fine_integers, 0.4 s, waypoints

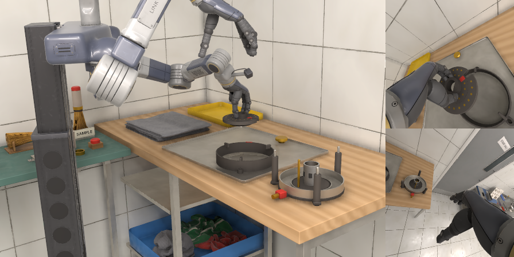R 373 -428 489, -1 0 -100, 100 0 -1, 96, tips 15 -12 123, 21 106 124, 4 106 125, -13 107 122, -28 104 102. L 540 126 183, 0 0 -100, -71 -71 0, 41, tips 16 -19 124, 24 -76 126, 5 -75 126, -10 -43 56, -22 -42 51. Base. Camera 124 -1584 647, 13 95 -28, 99 -15 -4
37315,-42837,48859,-22170,-22186,72,9600,1496,-1203,12307,2111,10564,12424,395,10632,12533,-1254,10667,12163,-2814,10435,10223,53994,12594,18326,29009,-11998,-50,4108,1567,-1922,12428,2428,-7570,12556,522,-7489,12552,-1043,-4253,5583,-2213,-4186,5075,0,0,0

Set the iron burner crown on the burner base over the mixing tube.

36805,-43057,48946,-22185,-22197,8,9600,1492,-1200,12307,2112,10562,12425,393,10631,12533,-1256,10666,12164,-2815,10434,10224,53634,12432,18890,29048,-12003,-9,2603,1928,-5842,10980,2161,-5366,12015,590,-5425,11739,-1064,-4275,5568,-2172,-4186,5061,6509,-4653,-1684
